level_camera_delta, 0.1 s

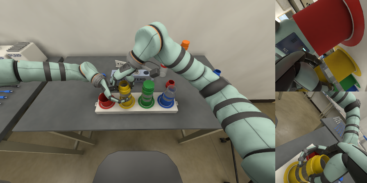R -55 300 237, 1 100 -1, -99 0 -13, 42, tips 13 12 105, 17 66 105, 3 66 105. L -56 349 236, 95 29 10, -10 0 99, 41, tips 13 -11 105, 18 -64 105, 4 -64 105. Base. Head 0 43. Camera 442, 0 81 59, 100 0 0

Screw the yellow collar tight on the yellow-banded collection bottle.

R500499500502504501501t500499500i500501500m500501500 L499500500500500500485t503467491i499521494m499511497 B500500500
